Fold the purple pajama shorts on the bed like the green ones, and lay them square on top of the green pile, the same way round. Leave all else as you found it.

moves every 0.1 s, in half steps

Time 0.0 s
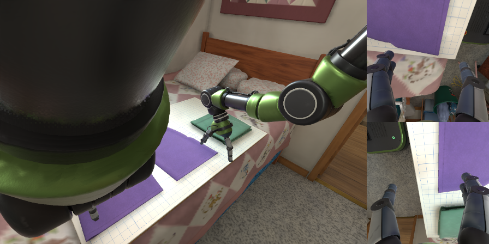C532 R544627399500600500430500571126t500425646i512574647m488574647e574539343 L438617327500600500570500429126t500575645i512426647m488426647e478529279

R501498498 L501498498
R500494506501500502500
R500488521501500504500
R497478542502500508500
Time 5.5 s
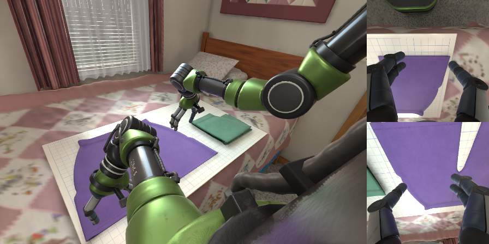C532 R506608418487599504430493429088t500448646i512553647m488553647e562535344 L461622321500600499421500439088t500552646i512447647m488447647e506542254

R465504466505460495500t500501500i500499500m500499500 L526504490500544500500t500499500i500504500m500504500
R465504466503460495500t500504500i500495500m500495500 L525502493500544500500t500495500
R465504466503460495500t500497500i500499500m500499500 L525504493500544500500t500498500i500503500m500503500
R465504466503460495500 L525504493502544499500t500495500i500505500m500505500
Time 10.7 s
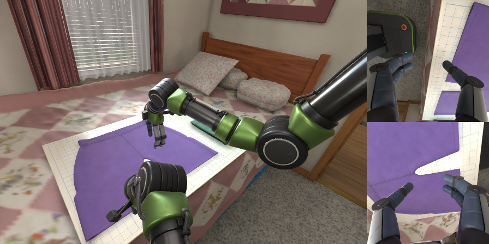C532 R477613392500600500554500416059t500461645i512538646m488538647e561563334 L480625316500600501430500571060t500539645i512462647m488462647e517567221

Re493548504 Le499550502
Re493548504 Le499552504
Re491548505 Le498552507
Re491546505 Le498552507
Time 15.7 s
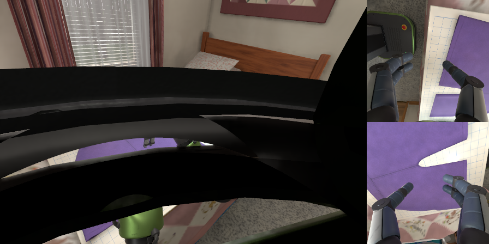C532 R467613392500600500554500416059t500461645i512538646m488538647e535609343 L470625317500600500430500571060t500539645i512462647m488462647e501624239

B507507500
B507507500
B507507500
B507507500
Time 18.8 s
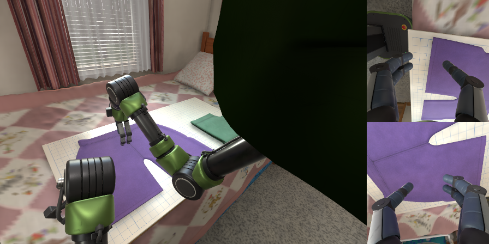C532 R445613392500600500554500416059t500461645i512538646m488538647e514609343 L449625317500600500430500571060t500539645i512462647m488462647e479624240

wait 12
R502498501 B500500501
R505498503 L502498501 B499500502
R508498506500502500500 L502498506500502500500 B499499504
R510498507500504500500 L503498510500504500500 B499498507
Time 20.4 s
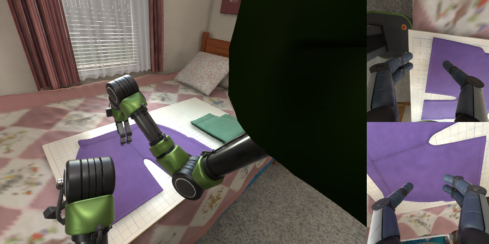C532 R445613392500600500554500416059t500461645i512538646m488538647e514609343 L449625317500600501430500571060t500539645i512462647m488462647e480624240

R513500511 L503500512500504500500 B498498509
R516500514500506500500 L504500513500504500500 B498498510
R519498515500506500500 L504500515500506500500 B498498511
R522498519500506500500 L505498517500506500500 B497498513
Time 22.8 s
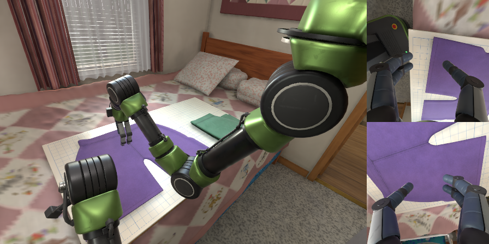C532 R446613392500600500554500416059t500461645i512538646m488538647e513613346 L449626317500600500430500571060t500539645i512462647m488462647e495621244

R528498525502510499500 L505498526500510500500 B496497518
R526498524502508499500 L503498524502508499500 B496497517
R526498524500508500500 L504498522502508499500 B497497516
R524498520500506500500 L505498519500506500500 B497497514
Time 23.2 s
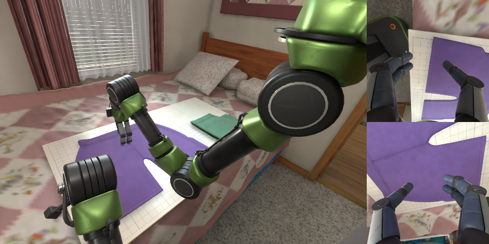C532 R446613392500600500554500416059t500461645i512538646m488538647e513613346 L449625317500600501430500571060t500539645i512462647m488462647e498621244

R520498519500506500500 L503498518500506500500 B497497513
R517498516500506500500 L502498516500506500500 B498498511
R516498512 L503500512 B499498509
R511500509500504500500 L502500508500504500500 B498499507
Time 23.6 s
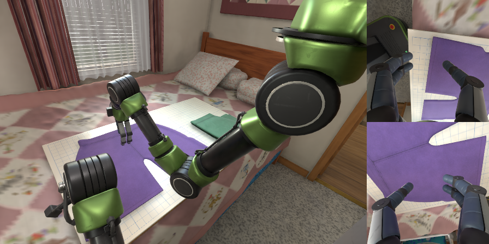C532 R446613393500600500554500416059t500461645i512538646m488538647e512613347 L449625317500600500430500571060t500539645i512462647m488462647e499620245

R510500506 L502500506 B498499505
R507498502502502499500 L503498503 B499499503
hold
hold
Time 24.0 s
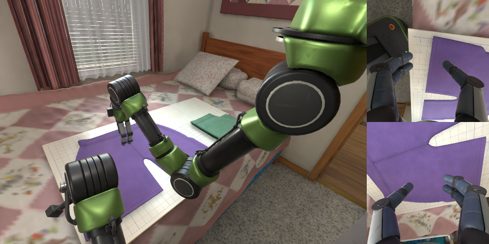C532 R446613393500600500554500416059t500461645i512538646m488538647e513614347 L449625317500600500430500571060t500539645i512462647m488462647e499620246

hold
hold
hold
R479502506 L496500501
R454506513 L490504507500498500500
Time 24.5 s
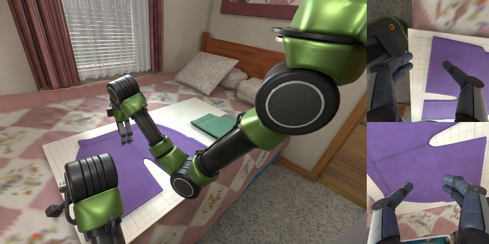C532 R445613393500600500554500416059t500461645i512538646m488538647e512613347 L449626317500600500430500571060t500539645i512462647m488462647e499620246

R423512522 L482506511500496500500
R402518530 L477510515500494500500
R393524533 L475512515500494500500
R391526533 L475516515
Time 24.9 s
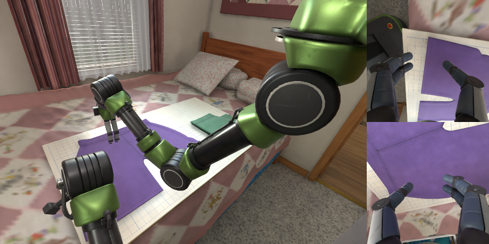C532 R429617398501600500554499416059t500461645i512538646m488538647e503608350 L445627320501600500428501569060t500539645i512462647m488462647e497619248

R395530532501498502500 L477516515500494500500
R401532530 L479518514500494500500
R410536528 L482522511500494500500
R417540524501500502500 L484524509500494500500
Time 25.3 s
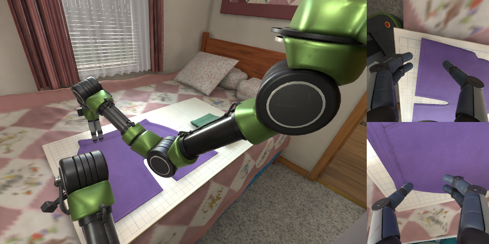C532 R411623404501600500555499416059t500461645i512538646m488538647e493599354 L441631323501600499426501567060t500539645i512462647m488462647e496618250

R425542521 L484526509500494500500
R431546520 L486526508500494500500
R440548517501498502500 L488528508500494500500
R448550515 L491530505500494500500
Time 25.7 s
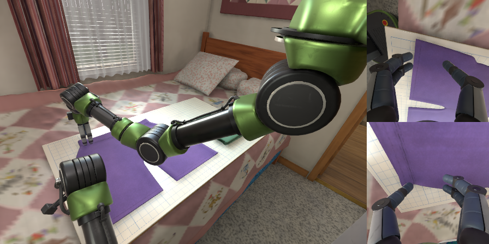C532 R398631408502600499555498416059t500461645i512538646m488538647e485589357 L438636325502600499423502564060t500539645i512462647m488462647e495618250

R458552512 L493532504500494500500
R465550510 L494532502
R477544507499500502500 L496528501500496500500
R487534504 L500520500
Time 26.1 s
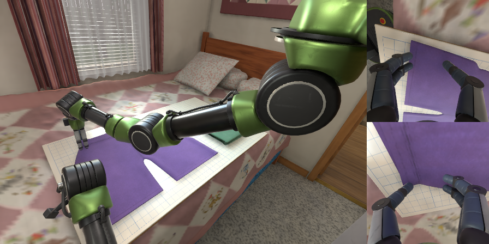C532 R391641410502600499555498417059t500461645i512538646m488538647e479582359 L437642326502600499421502562060t500539645i512462647m488462647e496618249

R494520502 L502512499
hold
hold
hold
hold
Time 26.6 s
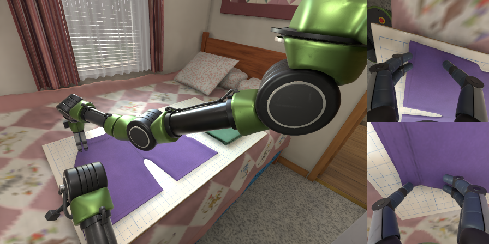C532 R390643411501600499555498417059t500461645i512538646m488538647e478580360 L437643326502600499421502561060t500539645i512462647m488462647e496618249

hold
R503496497
R503496495 L501496496
hold
hold
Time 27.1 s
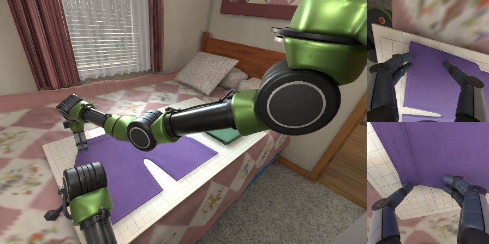C532 R390643410501600499555498417059t500461645i512538646m488538647e478580360 L437643325502600499421502561060t500539645i512462647m488462647e496618249

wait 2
R501500498 L499504498
R502504499 L496508499
R500508500 L496510499501498502500
R500508500 L494510500
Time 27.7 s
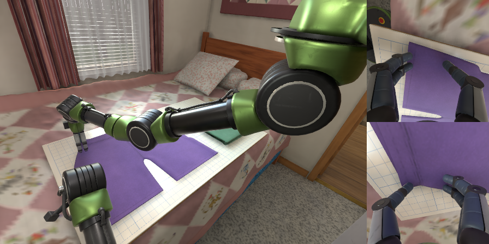C532 R390644410501600499555498417059t500461645i512538646m488538647e478579360 L436644326502600499421502561060t500539645i512462647m488462647e496618249

R500508500 L494510500
R502506499502500501500 L494510500
R501504498
hold
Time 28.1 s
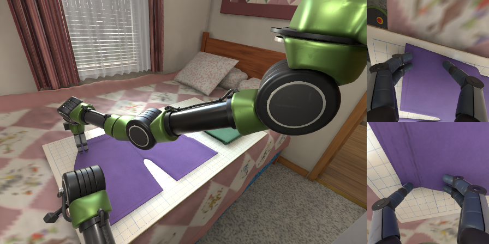C532 R390646411501600499555499417059t500461645i512538646m488538647e478579360 L435646326501600499420502560060t500539645i512462647m488462647e496618249

R501498498500500500500
hold
hold
hold
R503500497 L501502498
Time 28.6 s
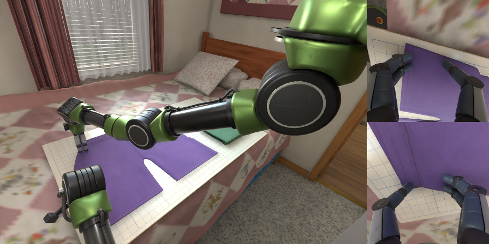C532 R390646411501600499555499417059t500461645i512538646m488538647e477579360 L435646326501600499420501560060t500539645i512462647m488462647e496618249

R503502497 L501504498
R503504497 L501506498
R501504498 L501506498
R501504498 L502506499
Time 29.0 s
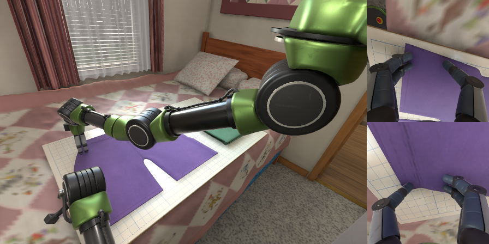C532 R390647411501600499555499417059t500461645i512538646m488538647e477578360 L435647326501600499420501560060t500539645i512462647m488462647e496618248

R503504497 L502506499
L499508498
L499506498
R503504497
